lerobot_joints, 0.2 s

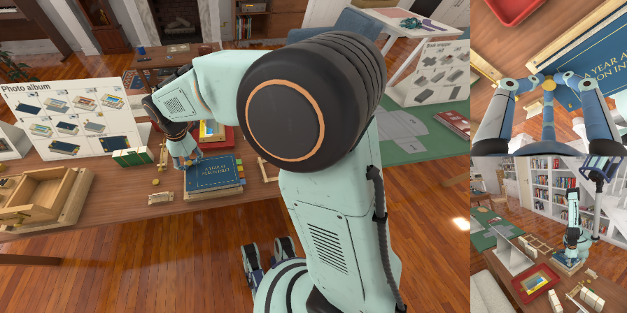R joints -37 23 92 -8 58 -163, 400 309 919, 0 -1 -100, -91 -41 1, 19, tips 0 -16 146, 16 9 146, -17 9 146. Torso joints 183. Base. Head -10 55. Camera 49 198 1421, 57 -10 -82, -17 -98 0
{"j1.pos": -37.5, "j2.pos": 22.7, "j3.pos": 91.7, "j4.pos": -7.9, "j5.pos": 57.7, "j6.pos": -162.7, "grip.pos": 14, "thumb_x.pos": 0.0, "thumb_y.pos": -16.0, "thumb_z.pos": 145.8, "index_x.pos": 15.7, "index_y.pos": 8.8, "index_z.pos": 145.9, "middle_x.pos": -16.7, "middle_y.pos": 9.3, "middle_z.pos": 146.3, "t1.pos": 182.5, "forward.pos": 0.0, "left.pos": 0.0, "turn_left.pos": 0.0, "pan.pos": -10.0, "tilt.pos": 54.9}

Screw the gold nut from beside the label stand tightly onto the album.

{"j1.pos": -37.5, "j2.pos": 22.8, "j3.pos": 91.6, "j4.pos": -7.9, "j5.pos": 57.8, "j6.pos": -155.5, "grip.pos": 3, "thumb_x.pos": 0.0, "thumb_y.pos": -11.0, "thumb_z.pos": 143.4, "index_x.pos": 7.4, "index_y.pos": 4.5, "index_z.pos": 142.0, "middle_x.pos": -6.5, "middle_y.pos": 3.8, "middle_z.pos": 141.4, "t1.pos": 182.6, "forward.pos": 0.0, "left.pos": 0.0, "turn_left.pos": 0.0, "pan.pos": -10.0, "tilt.pos": 54.9}
